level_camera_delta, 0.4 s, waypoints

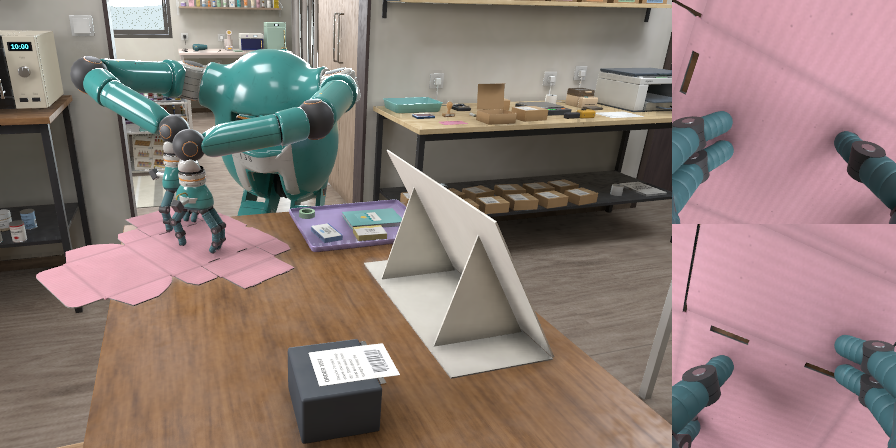R -394 521 1279, -1 100 -7, 33 7 94, 72, tips 0 -45 145, 12 44 147, -12 44 147. L -316 526 1155, 1 100 -1, -94 1 33, 72, tips 0 45 145, 12 -44 146, -12 -44 146. Base. Camera 545, 1 38 93, 100 -2 0

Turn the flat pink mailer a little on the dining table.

R486504492499491501498t500499500i500494500m500500500 L497503500499491499501t500501500i500500500m500500500 B500500500
